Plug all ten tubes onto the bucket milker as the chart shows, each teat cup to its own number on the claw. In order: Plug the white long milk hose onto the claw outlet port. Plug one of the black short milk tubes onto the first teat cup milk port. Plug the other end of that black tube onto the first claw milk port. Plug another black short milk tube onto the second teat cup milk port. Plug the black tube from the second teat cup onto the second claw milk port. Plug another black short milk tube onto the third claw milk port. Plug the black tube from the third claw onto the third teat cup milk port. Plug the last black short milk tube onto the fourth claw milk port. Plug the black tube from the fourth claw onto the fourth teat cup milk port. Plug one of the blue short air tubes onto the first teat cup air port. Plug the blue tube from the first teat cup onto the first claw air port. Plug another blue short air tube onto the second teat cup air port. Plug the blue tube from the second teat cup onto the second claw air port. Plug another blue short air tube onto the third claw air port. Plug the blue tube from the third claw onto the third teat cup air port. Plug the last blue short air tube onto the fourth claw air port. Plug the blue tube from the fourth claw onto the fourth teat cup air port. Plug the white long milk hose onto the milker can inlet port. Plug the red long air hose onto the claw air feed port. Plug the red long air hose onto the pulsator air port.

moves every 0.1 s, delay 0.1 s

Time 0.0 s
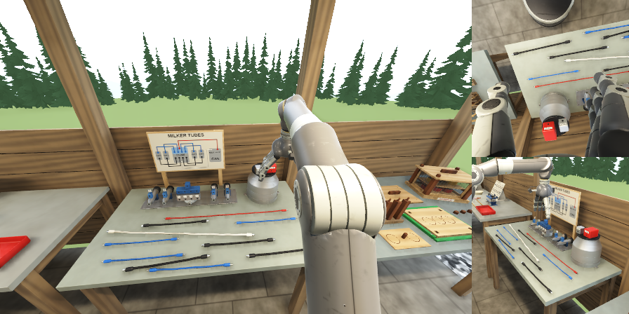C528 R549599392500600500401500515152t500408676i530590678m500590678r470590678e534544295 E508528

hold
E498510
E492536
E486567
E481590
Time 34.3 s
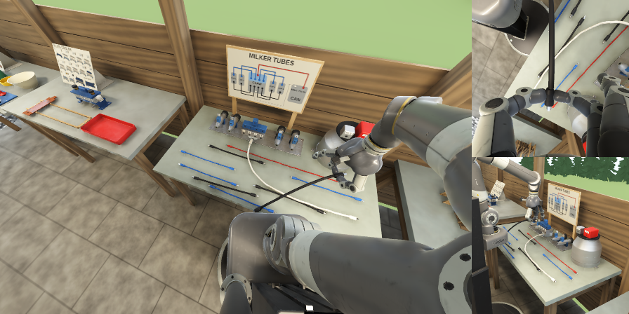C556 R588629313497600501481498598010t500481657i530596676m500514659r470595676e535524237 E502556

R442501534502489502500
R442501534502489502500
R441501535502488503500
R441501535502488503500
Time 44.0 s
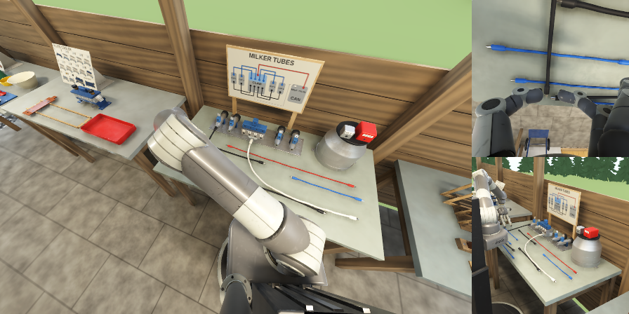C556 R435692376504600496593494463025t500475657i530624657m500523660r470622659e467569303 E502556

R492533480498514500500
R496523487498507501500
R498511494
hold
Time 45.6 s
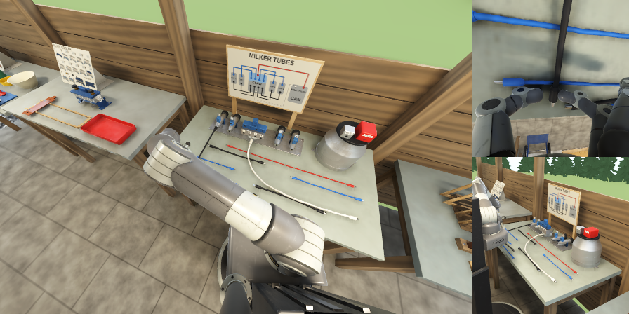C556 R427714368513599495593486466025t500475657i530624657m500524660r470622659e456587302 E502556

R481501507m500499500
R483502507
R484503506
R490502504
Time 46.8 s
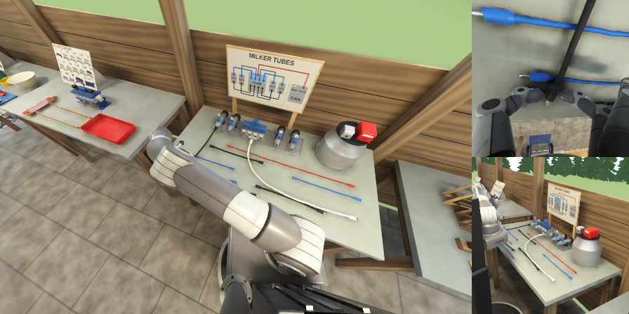C556 R416715372513599495593486466024t500475657i530624657m500523660r470622659e455597305 E502556

hold
hold
hold
hold
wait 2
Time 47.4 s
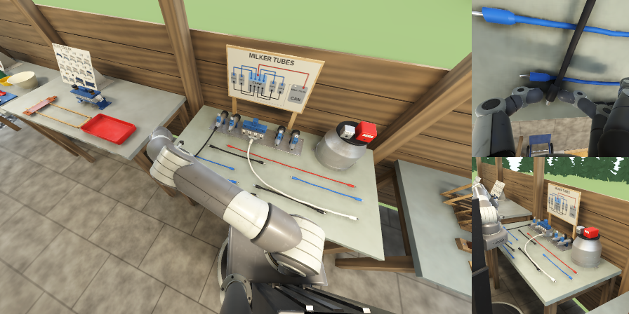C556 R416715372513599495593486466024t500475657i530624657m500523660r470622659e455597305 E502556

hold
hold
hold
R502500500500504500500
R503501501500508500500
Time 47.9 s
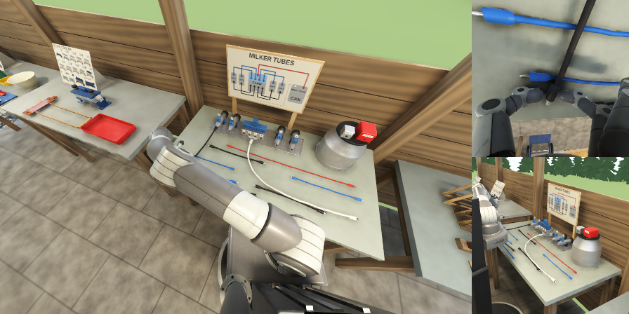C556 R416715372513599495593486466024t500475657i530624657m500523660r470622659e455597305 E502556

R503501501500510500500
R503501501500510500500
R504501501500510500500
R504501501500510500500t500499501
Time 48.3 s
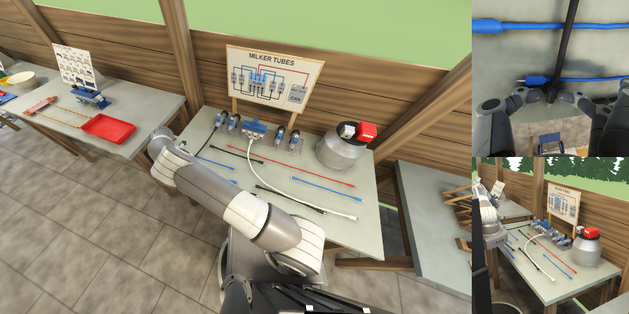C556 R417715373512599493587486453024t500475657i530624657m500523660r470622659e455597305 E502556

R504501501500510500500
R503501501500509499500
R502501500500506499500
hold
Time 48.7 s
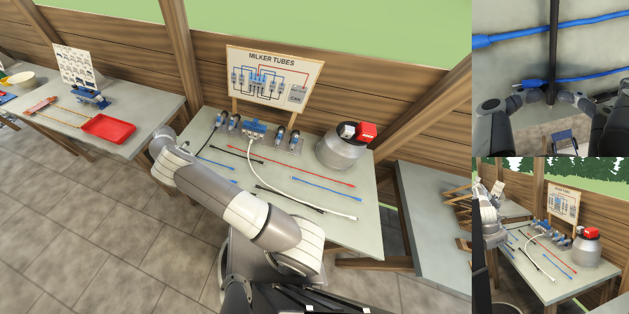C556 R418715373511599492579486441024t500475657i530624657m500523660r470622659e455597306 E502556

hold
Rt500503501m500496500r500502498
Rt500504500m500495500
Rt500504500m500495500
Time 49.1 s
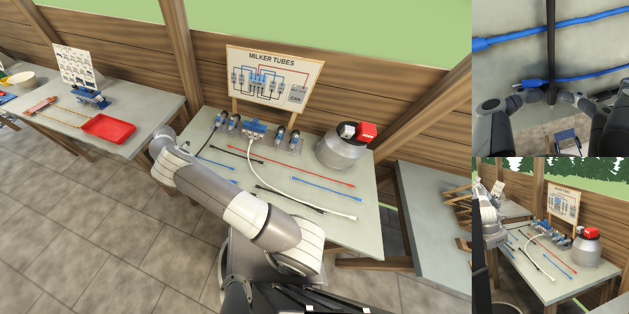C556 R419715373511599492578486439023t500476658i530624657m500522660r470622659e455597305 E502556

R501501500t500504500m500495500r500503497
R501501500m500495500
Rt500498500m500499499
Rt500504497i500497503m500489494r500502498
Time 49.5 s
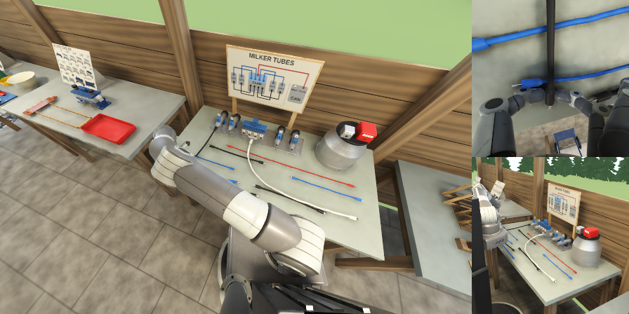C556 R419715373511599492578486439014t500480658i530624657m500517661r470621660e455597305 E502556

Rt500511493i500493506m500479487r500499501
R500499500t500517490i500493506m500474482r500495504
R500492500t500516491i500492506m500476484r500493505
R500484500t500517491i500492506m500474484r500492506
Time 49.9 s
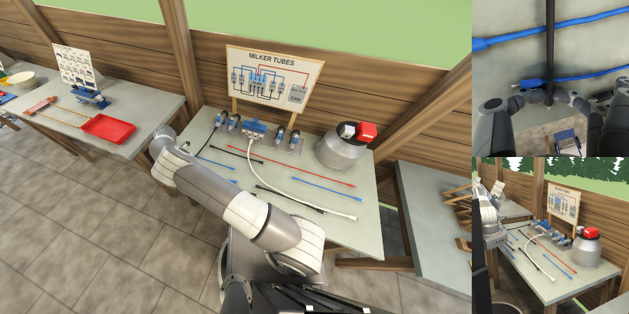C556 R419716373511599491578486439010t500480656i530619662m500514658r470618663e455597305 E502556

R501477500i500492506r500492505
R501476500i500492505r500492505
R500484501i500492505r500494504
Ri500493504r500493504
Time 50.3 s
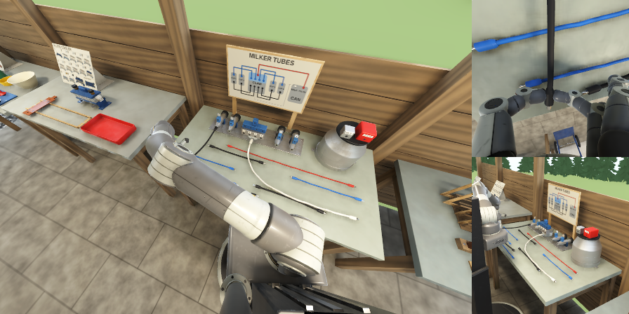C556 R419707373511599492578486439010t500481656i530609669m500514659r470607670e455592304 E502556

Ri500493504
hold
Ri500496502r500497501
hold
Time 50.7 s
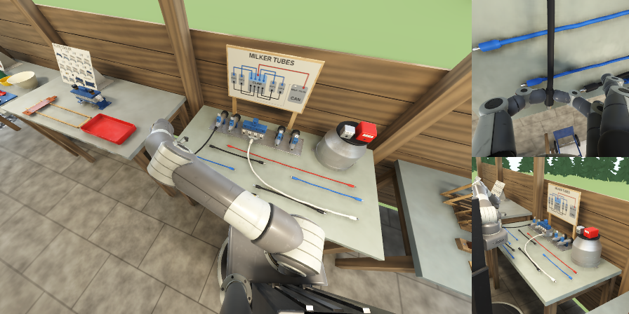C556 R419706373511599491578486439010t500481656i530600674m500514659r470601674e456591304 E502556

Ri500497501r500497501
Ri500497501r500496502
hold
Ri500497501
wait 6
R509497501500493501500
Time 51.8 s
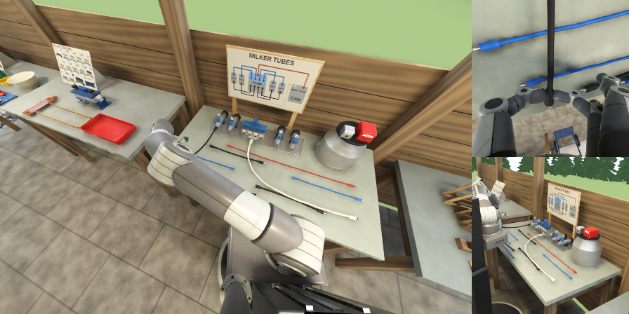C556 R419706373511599491578486439010t500481656i530594676m500514659r470595676e456591304 E502556

R519493503500486503500
R531488506500477504500
R541486508500470505500
R548484511500464505500
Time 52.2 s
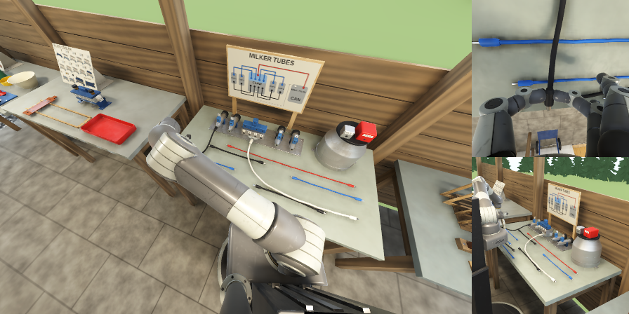C556 R428702374509599494592490462010t500481656i530594676m500514659r470595676e459583304 E502556

R552483512500460505500
R554484513500459505500
R553486513501459504500
R550487513501459503500
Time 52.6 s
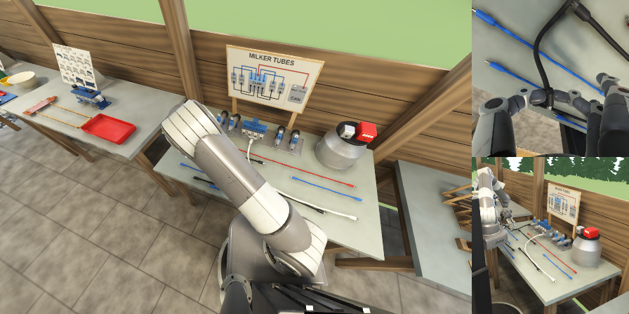C556 R450696379503600498598498521010t500481656i530594676m500514659r470595676e474565309 E502556

R547488512501460503500
R546490513501460503500
R546491513501459502500
R544492513502459502500
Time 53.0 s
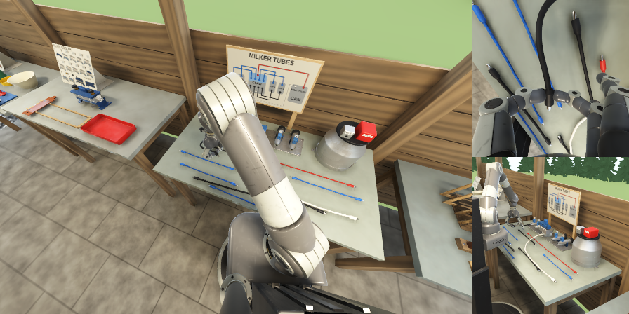C556 R470691384499600501567501574010t500481656i530594676m500514659r470595676e492554315 E502556

R542494514502460502500
R540495515502460501500
R536496516502459501500
R531499516503459502500
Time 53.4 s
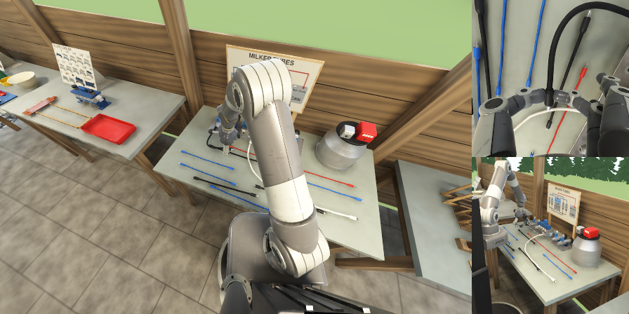C556 R488688389496600502510498599010t500481656i530594676m500514659r470595676e510549321 E502556

R527501518504460503500
R522504520505460503500
R516506523506460503500
R511508524507460503500
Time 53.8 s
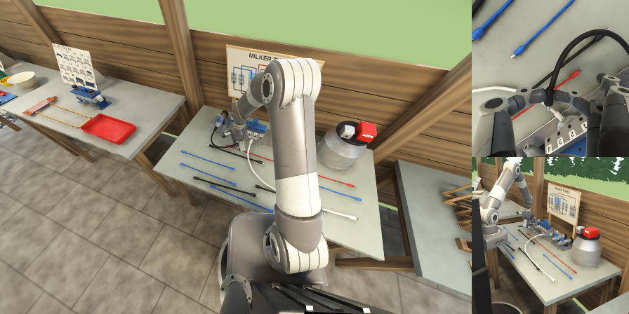C556 R499689398490599504450491586010t500481656i530594676m500514659r470595676e526551327 E502556

R508510526508461503500
R509515531509466502500
R511519535509474501500
R510519530507485500500
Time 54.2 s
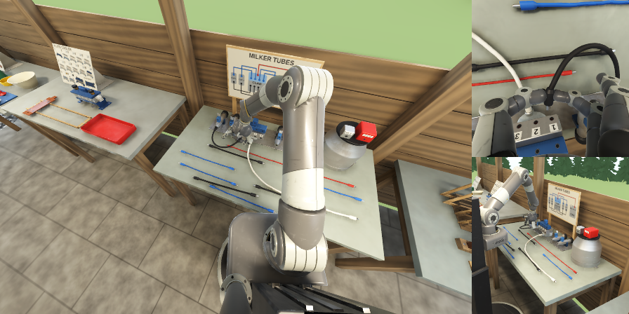C556 R503695411484598509413481546010t500481656i530594676m500514660r470595676e539559335 E502556

R508515521505495500500
R504507510
R501502503502500500500
R500500500
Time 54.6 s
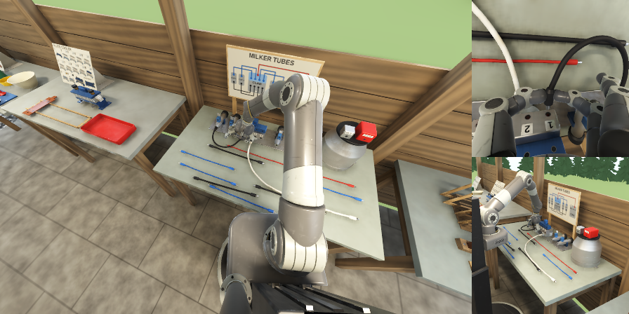C556 R506700419483598513410479537010t500481656i530594676m500515660r470595676e542566340 E502556

hold
hold
hold
Rm500473481
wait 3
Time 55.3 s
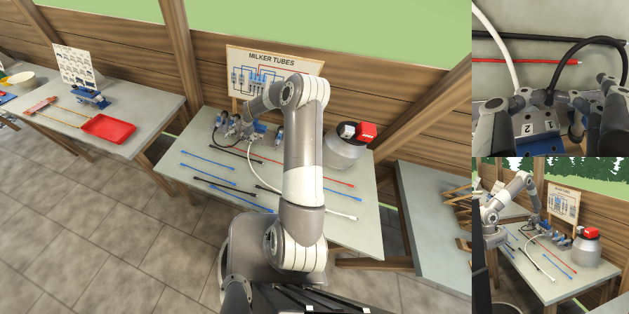C556 R506700418483598514410479537010t500481656i530594676m500514660r470595676e542566340 E502556

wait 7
R503499504498496500500
R505498507496493501500
R505499508497495501500
R504500507
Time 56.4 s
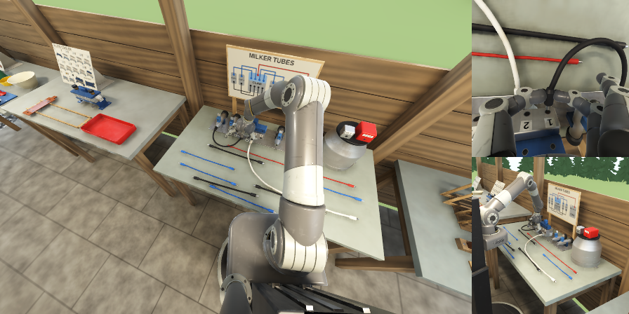C556 R507700420482598510408479533010t500481656i530594676m500514660r470595676e544568341 E502556

R501500506
R501500506500499500500
R502500506
R503500505
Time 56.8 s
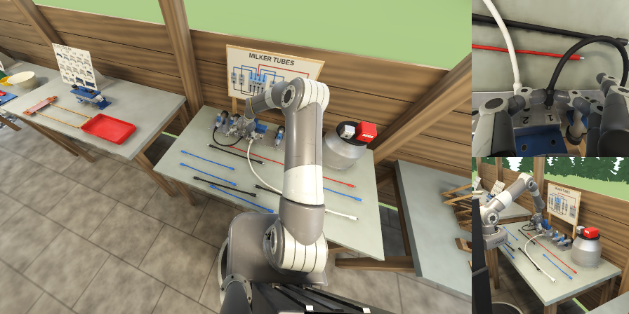C556 R508700423481598509407479532010t500481656i530594676m500515660r470595676e545570342 E502556

R503499506
R504499508
R504499508
R505498510
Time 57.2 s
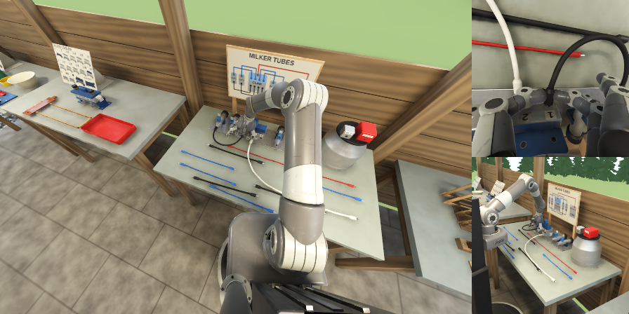C556 R509700424481598509407480532010t500481656i530594676m500514660r470595676e545572344 E502556

R506498511t500515492m500472480
R506498512
R505498510t500516491m500473481
hold
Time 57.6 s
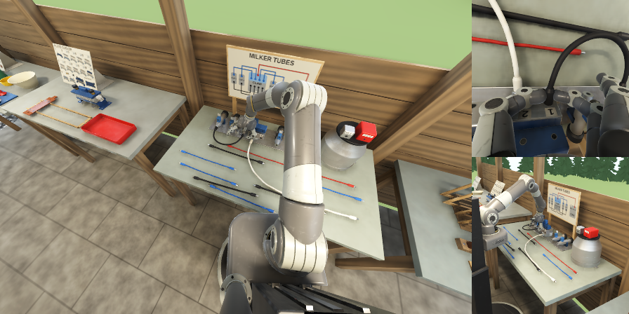C556 R509699426481598508407480532010t500481656i530594676m500514660r470595676e545573344 E502556

hold
R503498504
R501499500
R500499498
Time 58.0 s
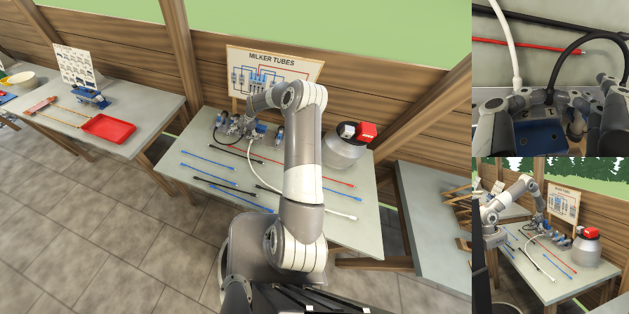C556 R509699426481598509407479532010t500482656i530594676m500514660r470595676e545573344 E502556

R500499497
hold
R500499498
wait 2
Rt500508496m500485492
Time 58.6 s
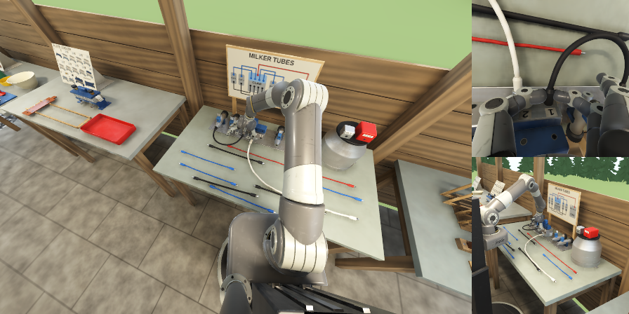C556 R509699425481598509407479531010t500482656i530594676m500515660r470595676e545572343 E502556

Rt500501500m500499500
Rt500498500m500501500
Rt500497499m500502499
Rt500496499m500502499
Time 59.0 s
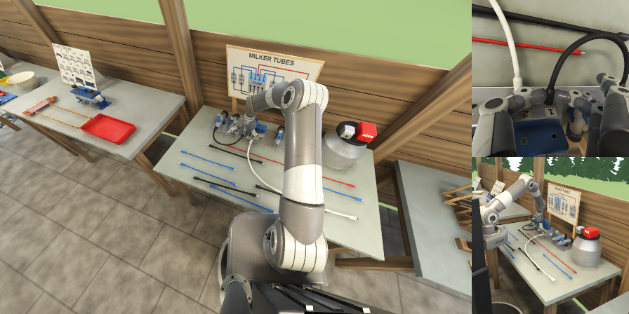C556 R509699425481598509407479531013t500480657i530594676m500517661r470595676e545572343 E502556

Rt500495500i500509496m500505499r500508496
Rt500498501i500517491r500517491
Ri500517490m500503500r500517490
R500495498t500500501i500516489r500515490
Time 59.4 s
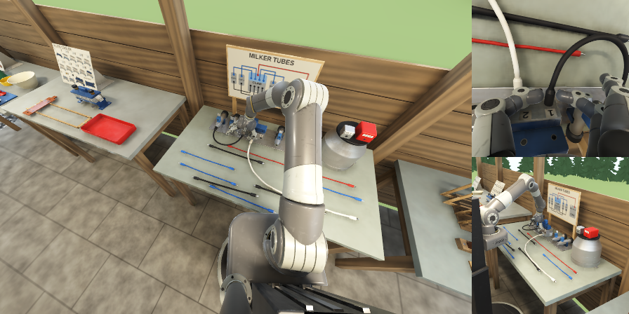C556 R509699425481598509407479531022t500476656i530603672m500521660r470603673e545572343 E502556

R501487494t500500501i500514490r500512491
R498477486500498499500i500510492r500511491
R493469477500494497500i500506495
R483469467500487495500t500499500i500503497m500501500
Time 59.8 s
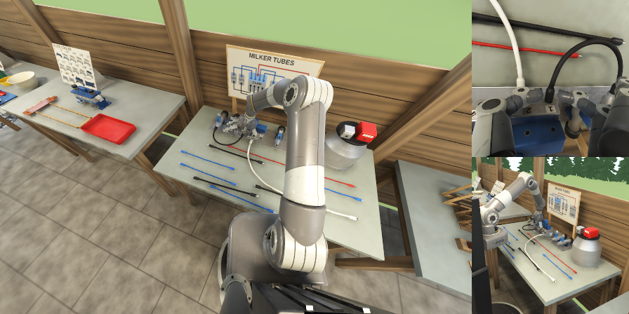C556 R509694421482598509407480530023t500476657i530621660m500522660r470621661e545567340 E502556

R471476458499479494500
R462485455499473494500r500501499
R456494455500469495500
R454501456500468495500i500501500
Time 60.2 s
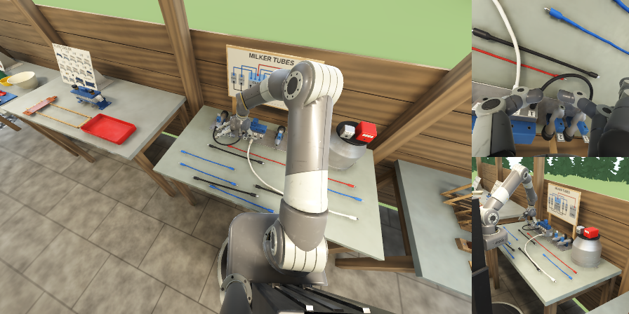C556 R500684407486599506401486507024t500475658i530624657m500523660r470624657e540554331 E502556

R453504457499468496500
R452504457499468497500
R453504458499468498500
R454505458499468498500
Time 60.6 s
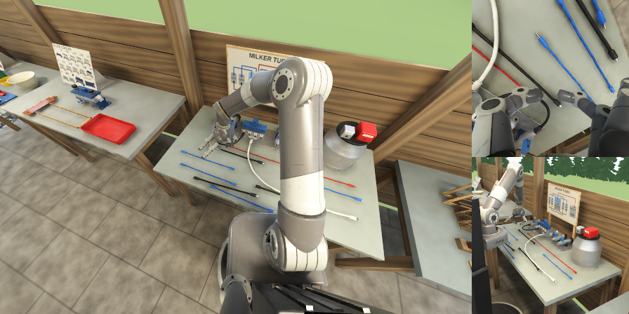C556 R477684386492600500411493454024t500475657i530625657m500523660r470625657e531551328 E502556

R454507457499468498500
R454512458499471499500
R456520461499475501500
R462528466499480502500
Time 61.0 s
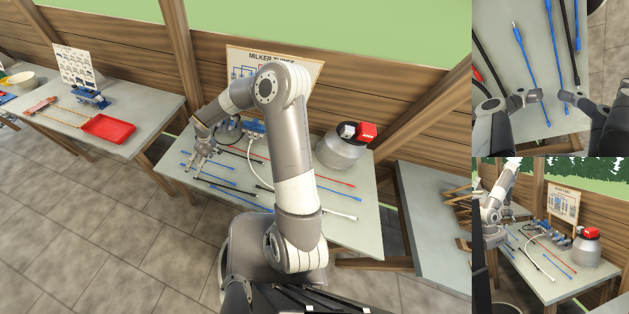C556 R456688367496600496443494418024t500475657i530625657m500523660r470625657e521553328 E502556

R470533473500487503500
R478531480501493503500
R486524486501496502500
R492515492501498502500
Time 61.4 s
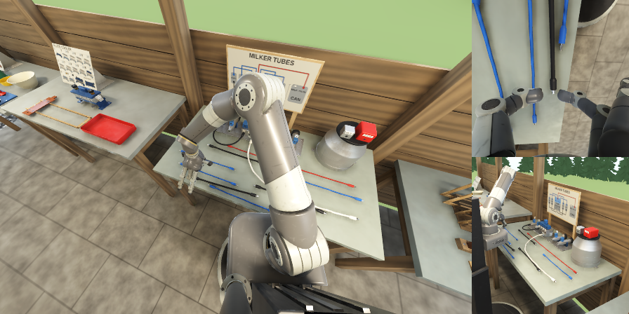C556 R442701355494600495462493408024t500475657i530625657m500523660r470625657e510561332 E502556

R497506497
hold
hold
R500509499502497500500
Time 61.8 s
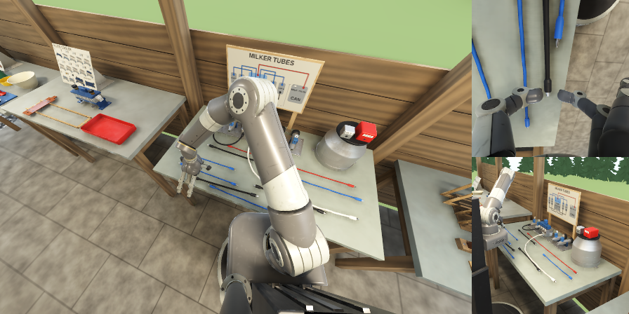C556 R440705353493600496464493407024t500475657i530625657m500523660r470625657e508563333 E502556

R499518498503495499500
R499523496503495499500
R498522496503497499500
R498515491
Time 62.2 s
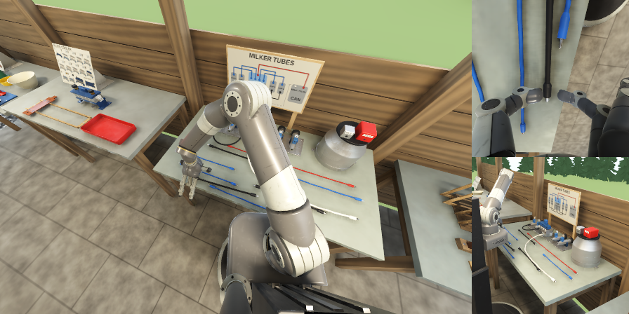C556 R440712352494600498470497405024t500475657i530625657m500523660r470625657e504566333 E502556

R497506488e488498493
R498501491
hold
hold
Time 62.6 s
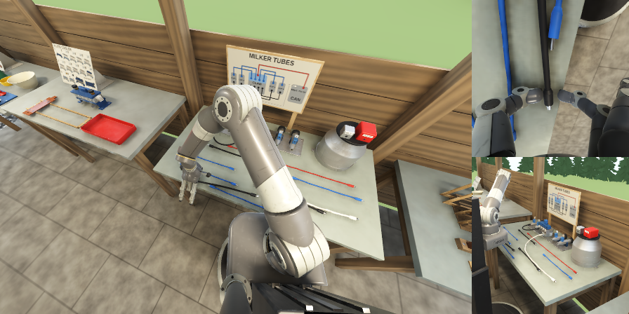C556 R438716348494600500470498405024t500475657i530625657m500523660r470625657e498567331 E502556

hold
R500500500500499500500
hold
hold
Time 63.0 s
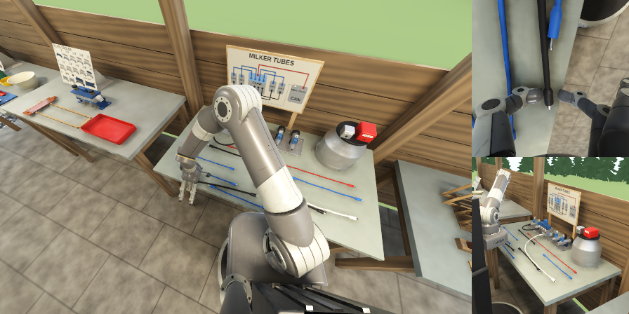C556 R438716348494600500471498404024t500475657i530625657m500523660r470625657e498567331 E502556

hold
hold
hold
R501501500500497500500
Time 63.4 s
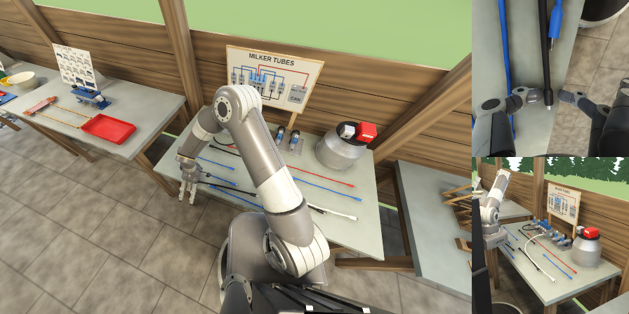C556 R438716348494600500471498404024t500475657i530625657m500523660r470625657e498567331 E502556

R501501501500494500500
R500501501500493500500
R500502500500494500500
R500501500500496500500
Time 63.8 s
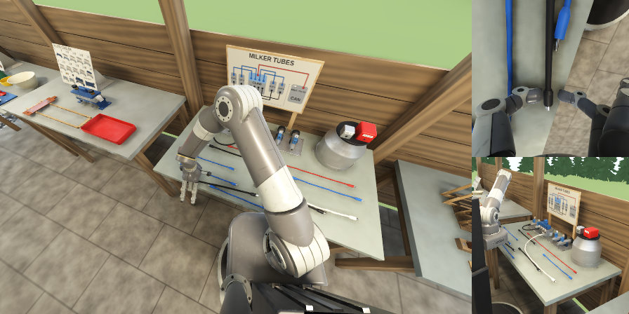C556 R439716348494600500478498402024t500475657i530625657m500523660r470625657e499568332 E502556

R500501500t500499501
hold
Rt500503501m500496501
Rt500504501
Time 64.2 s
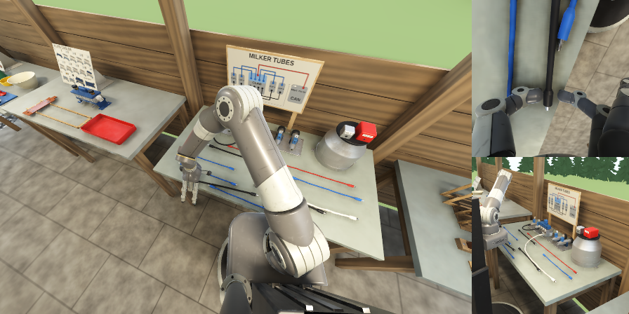C556 R439716349495600499482498402024t500475657i530625657m500522660r470625657e499568333 E502556

Rm500495500
Rt500504500m500495500
Rm500495500
Rt500501499i500499501m500496498
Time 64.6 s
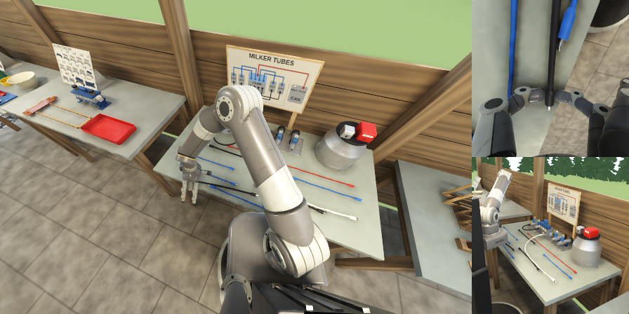C556 R439716349494600500482499402015t500479658i530625657m500517660r470625657e499568333 E502556

Rt500508495i500496503m500486491r500494505
Rt500514491i500493506m500476484r500493506
R500500499t500516490i500493506m500475483r500492506
R500493500t500517491i500492506m500474485r500492506
